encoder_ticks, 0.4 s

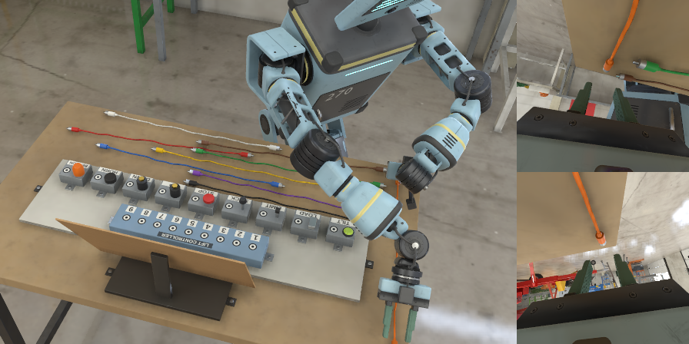R joints 115 19 -120 48 57 -59 -88, 776 -343 57, 57 -50 -65, 66 75 -1, 40. L joints 117 -7 -113 70 128 -111 35, 366 17 64, -59 50 -63, -64 -77 -1, 40. Torso joints 423. Base. Camera 1166 -991 1234, -60 38 -71, 50 87 4
3360,2265,688,2595,2691,1380,1042,40,3375,1968,757,2848,3508,786,2447,40,423,0,0,2048

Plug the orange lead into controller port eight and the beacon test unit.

3348,2260,687,2587,2684,1391,1045,21,3361,1964,751,2845,3494,794,2442,21,423,0,0,2048
